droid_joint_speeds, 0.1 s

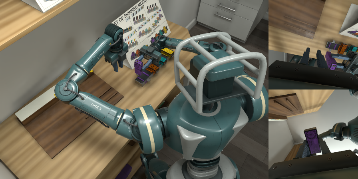R joints 82 10 -94 58 -4 79 79, 441 111 981, -61 79 -4, -79 -61 -4, 37. L joints 111 50 -87 104 -71 105 91, 422 224 1035, 0 0 -100, 57 -82 0, 24. Torso joints 308. Base. Camera -337 350 1876, 58 -15 -80, -29 -96 -3

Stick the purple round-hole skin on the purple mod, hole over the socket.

[0.14, -0.35, -0.08, -0.58, -0.35, 0.57, -0.36, 1.00, -0.20, 0.45, -0.05, -0.15, -0.30, -0.04, -0.68, 0.78, 0.000, 0.000, 0.000, 0.00]
